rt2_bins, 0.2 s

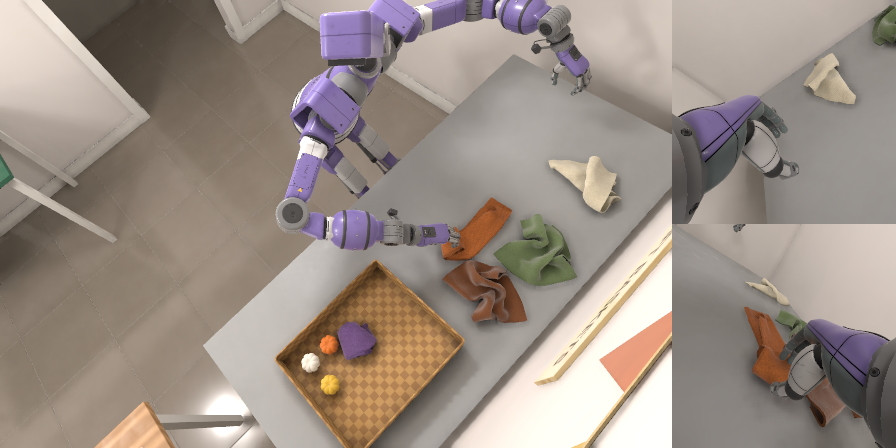R 500 -265 48, 23 18 -96, 75 60 29, 39, tips 15 20 124, 21 74 125, 4 74 125, -12 75 122. L 606 364 152, 0 0 -100, -99 17 0, 52, tips 14 -13 124, 21 -80 125, 4 -80 126, -13 -81 122. Base. Camera 696 -747 1311, -38 26 -89, 82 54 -19

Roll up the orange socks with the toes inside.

0 129 128 122 128 130 128 152 128 128 128 128 128 128 128 128 128 128 128 128 128 128 128 128 128 128 117 128 128 128 128 128 128 128 128 128 128 128 128 128 128 128
